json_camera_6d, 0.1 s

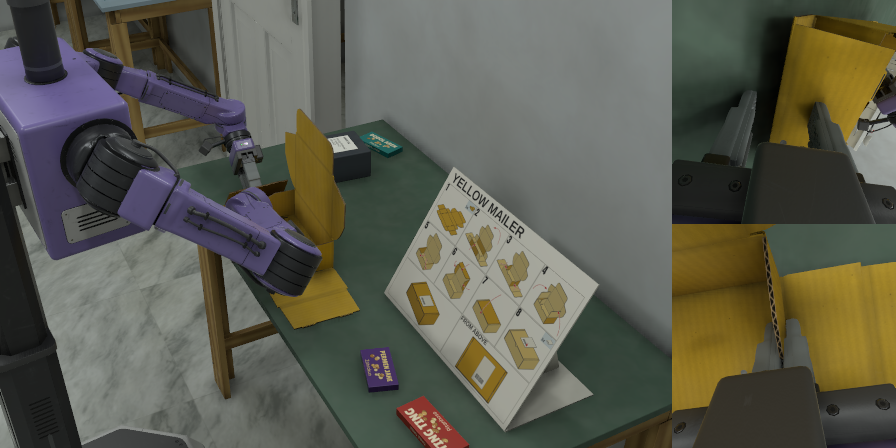R -63 91 1779, 52 56 64, 41 50 -76, 6. L -195 -75 2003, 32 91 -28, 23 -36 -90, 50. Base. Camera 1091, -1 -83 -56
{"right": {"position": [-0.063, 0.091, 1.779], "rotation": [0.753, -0.658, -0.026, 0.409, 0.498, -0.765], "gripper": 0.006}, "left": {"position": [-0.195, -0.075, 2.003], "rotation": [0.919, -0.225, 0.322, 0.229, -0.360, -0.904], "gripper": 0.050}, "base": [0.000, 0.000, 0.000]}

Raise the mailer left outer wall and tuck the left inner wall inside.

{"right": {"position": [-0.063, 0.096, 1.782], "rotation": [0.755, -0.655, -0.022, 0.409, 0.497, -0.765], "gripper": 0.000}, "left": {"position": [-0.193, -0.074, 2.003], "rotation": [0.920, -0.223, 0.321, 0.228, -0.360, -0.905], "gripper": 0.050}, "base": [0.000, 0.000, 0.000]}
